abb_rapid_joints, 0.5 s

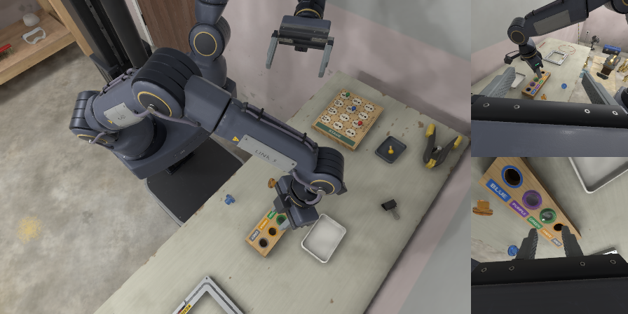R joints -33 63 -21 60 -12 79 145, 550 -55 67, -13 -27 -95, 87 -50 2, 39. L joints 31 -3 4 122 64 75 54, 383 179 290, 42 -88 -21, -90 -43 -1, 110. Torso joints 455. Camera 626 -242 722, -37 32 -87, 73 68 -6
T_ROB_R: MoveAbsJ [-32.8,62.8,-21.0,60.4,-11.6,79.4,145.1], vmax, fine, tool0;
T_ROB_R: g_MoveTo 38.8;
T_ROB_L: MoveAbsJ [31.4,-2.6,3.9,122.3,64.2,74.6,53.5], vmax, fine, tool0;
T_ROB_L: g_MoveTo 110.0;
Set_torso [455.2];

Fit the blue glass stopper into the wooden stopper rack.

T_ROB_R: MoveAbsJ [-43.4,35.5,-30.2,96.2,-24.6,52.8,148.4], vmax, fine, tool0;
T_ROB_R: g_MoveTo 110.0;
T_ROB_L: MoveAbsJ [20.1,11.5,13.0,123.4,61.1,54.3,49.6], vmax, fine, tool0;
T_ROB_L: g_MoveTo 59.3;
